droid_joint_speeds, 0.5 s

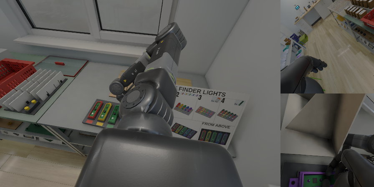R joints 57 105 -100 128 -79 73 47, 77 -404 32, 0 -1 -100, -83 56 0, 2, tips 17 33 107, 19 56 108, 7 44 67, -10 42 60, -21 41 54. L joints 113 24 -57 78 69 -111 45, 517 139 524, 0 0 -100, -100 0 0, 96, tips 15 12 123, 21 -106 124, 4 -106 125, -13 -107 122, -28 -104 102. Torso joints 291. Base. Head -81 47. Camera 23 -80 601, 7 -67 -74, -99 -15 4

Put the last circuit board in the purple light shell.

[0.00, 0.00, 0.00, 0.00, 0.00, 0.00, 0.00, 0.93, -0.001, -0.014, 0.003, -0.001, 0.013, 0.003, 0.000, 0.000, 0.000, 0.000, 0.000, 0.000, 0.000, 0.000, 0.000, 0.00, 0.00, 0.00, 0.00, 0.00, 0.00, 0.00, 0.00, 0.000, 0.000, 0.000, 0.000, 0.000, 0.000, 0.000, 0.000, 0.000, 0.000, 0.000, 0.000, 0.000, 0.000, 0.000, 0.000, 0.000, 0.000, 0.000, 0.00, 0.00]
